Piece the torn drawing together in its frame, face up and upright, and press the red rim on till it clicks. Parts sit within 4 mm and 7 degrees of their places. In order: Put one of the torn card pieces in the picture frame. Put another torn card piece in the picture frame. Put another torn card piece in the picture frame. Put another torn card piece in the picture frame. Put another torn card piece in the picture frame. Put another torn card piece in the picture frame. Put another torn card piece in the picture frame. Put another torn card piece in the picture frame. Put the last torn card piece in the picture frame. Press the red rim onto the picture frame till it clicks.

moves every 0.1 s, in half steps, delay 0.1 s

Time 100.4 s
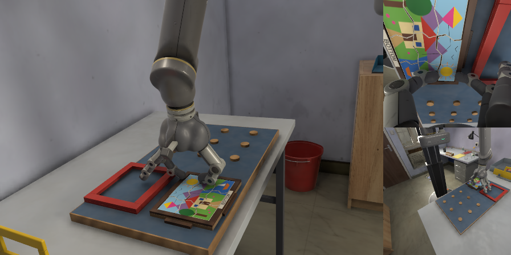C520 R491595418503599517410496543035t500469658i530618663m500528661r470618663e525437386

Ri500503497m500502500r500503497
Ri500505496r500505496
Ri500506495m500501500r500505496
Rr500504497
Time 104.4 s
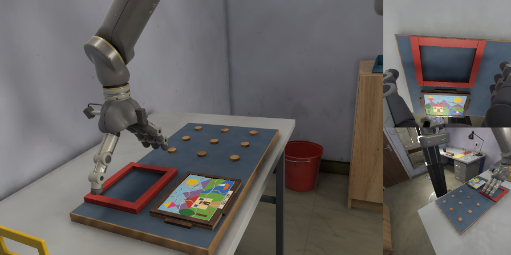C520 R454586421500600500544500590152t500382657i530618660m500617661r470616661e521452387

R500518500t500504504m500495502
R500526500m500499501r500498501
R502532501t500502501i500499501m500499500r500499500
R502534501r500501500
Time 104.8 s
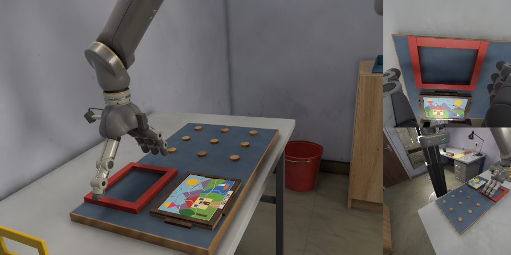C520 R454589421500600500544500590152t500385661i530612663m500612664r470611664e521455388

R500528500r500501500
R500520500m500501500
R500510500
hold
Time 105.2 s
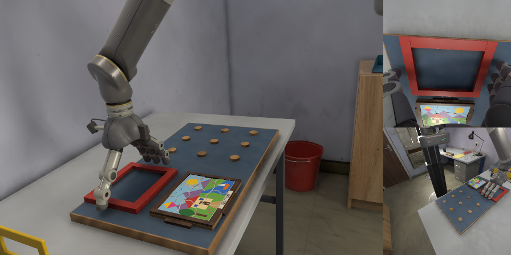C520 R454595421500600500544500590152t500387661i530612664m500611664r470612664e521460389

R502502501
hold
Rt500506506i500493506m500493506r500492506
Rt500510508i500489508m500489508r500489508
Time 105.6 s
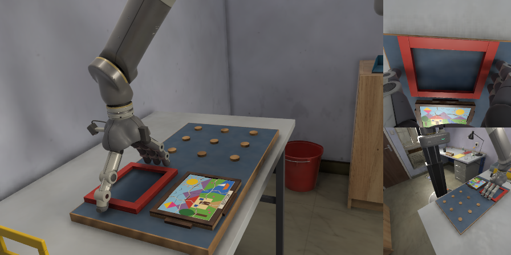C520 R454596421500600500544500590152t500387661i530611664m500612664r470612664e521461389

Rt500512509i500486509m500488508r500487509
Rt500507505i500492505r500494504
Rt500501501i500499501m500498501r500499500
Rt500509505i500496502m500495502r500497501
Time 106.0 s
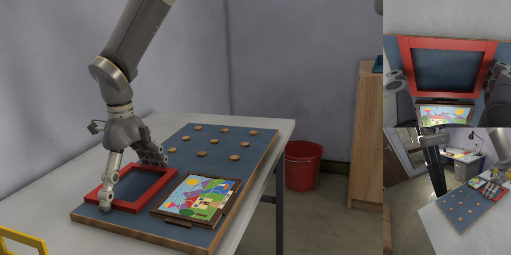C520 R454596421500600500544500590152t500394668i530603671m500603671r470603671e521461389

Rt500519509i500490504m500491504r500491504
Rt500525511i500486506m500487506r500487506
R500500500m500487506
R500496500t500525510i500486506m500486506r500487506
R500490500
R500482500
R504478499
